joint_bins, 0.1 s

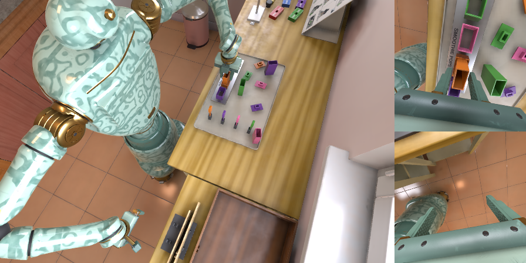R joints 8 94 -37 119 91 -64 51, 310 -450 794, 0 0 -100, 0 -100 0, 110. L joints 77 75 -85 125 105 -96 -7, 378 328 866, 0 -1 -100, 100 5 0, 36. Torso joints 291. Base. Camera 575 -253 1696, -22 30 -93, 89 44 -7

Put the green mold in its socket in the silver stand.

128 128 128 128 128 128 128 255 135 128 131 129 138 118 135 84 128 128 128 128
